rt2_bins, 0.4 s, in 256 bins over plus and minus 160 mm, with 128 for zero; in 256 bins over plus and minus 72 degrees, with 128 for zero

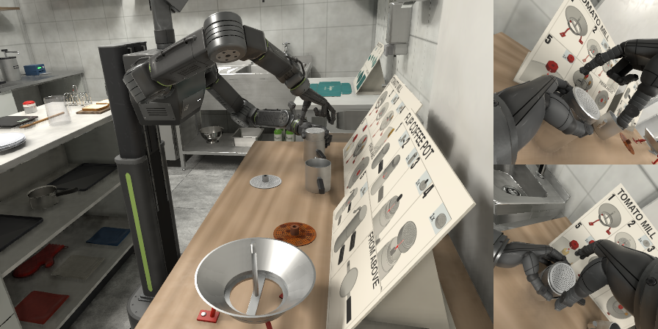R 546 -3 135, 0 0 -100, 97 26 0, 81, tips 12 -11 103, 20 88 105, 5 90 105, -9 34 56, -18 33 50. L 545 -4 82, 5 -99 -9, -100 -6 7, 59, tips 14 -3 105, 18 -72 105, 3 -77 105, -11 -78 102, -23 -77 91. Base. Camera 612 -1159 461, -24 90 -38, 97 23 -6

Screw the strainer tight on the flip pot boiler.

0 127 140 127 128 128 128 0 128 128 128 128 128 128 128 128 128 128 128 128 128 128 128 126 139 127 128 128 119 120 128 122 125 127 133 126 128 133 127 129 131 128 128 128 128 128 128 128
